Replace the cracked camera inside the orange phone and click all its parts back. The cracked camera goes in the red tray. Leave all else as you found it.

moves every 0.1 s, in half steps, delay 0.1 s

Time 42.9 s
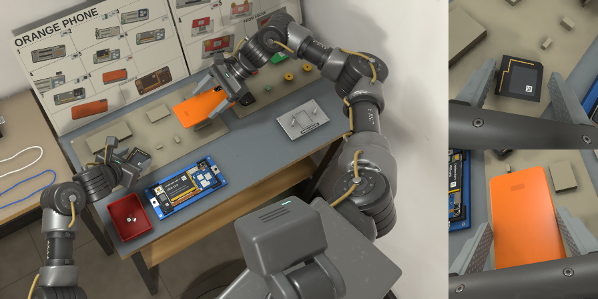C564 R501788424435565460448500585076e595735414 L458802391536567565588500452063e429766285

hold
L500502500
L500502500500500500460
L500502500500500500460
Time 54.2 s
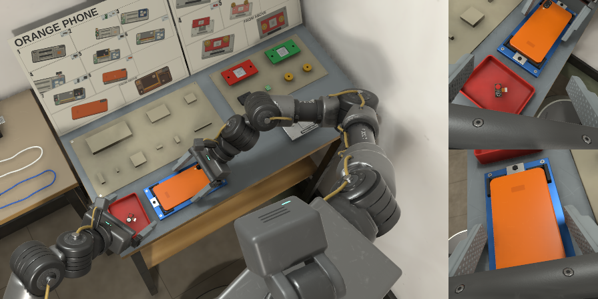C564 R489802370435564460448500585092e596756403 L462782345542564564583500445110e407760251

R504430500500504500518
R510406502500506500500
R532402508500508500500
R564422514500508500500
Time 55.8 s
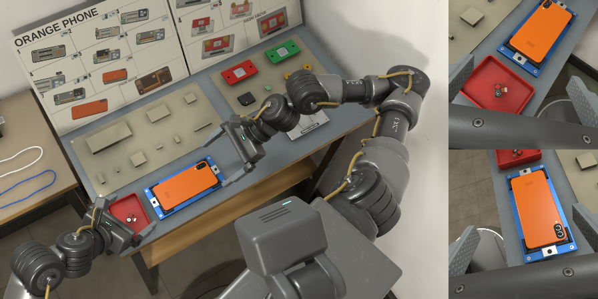C564 R509779375431564466455500589110e618735405 L461782345542564564583500445110e407760251

hold
hold
hold
hold
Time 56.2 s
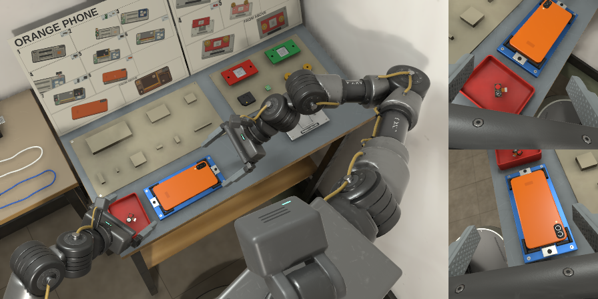C564 R509779375431564466455500589110e618735405 L462782345542564564583500445110e407760251

hold
hold
hold
hold
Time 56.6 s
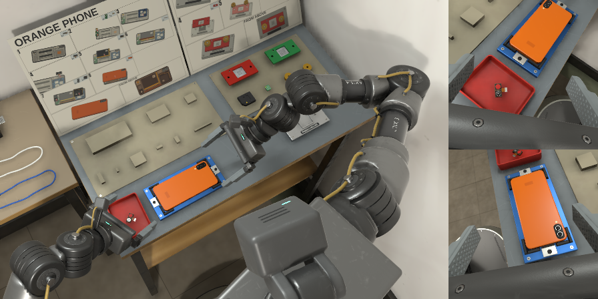C564 R509779375431564466455500589110e618735405 L462782345542564564583500445110e407760251

done
